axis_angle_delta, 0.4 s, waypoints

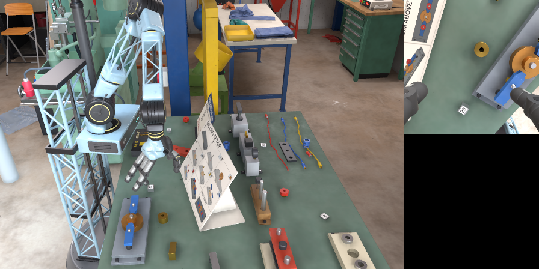R 417 -327 206, 1 -1 -100, -75 -66 0, 112, tips 0 -72 176, 30 120 161, 0 63 178, -30 125 157. Base. Camera 765 -1430 1103, -13 84 -53, 99 14 -2

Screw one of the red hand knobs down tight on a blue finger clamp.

position: 8.7 2.2 6.0; rotation: 0.00 -0.02 1.00 25.0; gripper: 8.3; thumb: 0.0 1.3 0.0; index: 0.0 0.4 -0.4; middle: 0.0 -1.9 0.0; ring: 0.0 0.0 0.0
base: 0.0 0.0 0.0
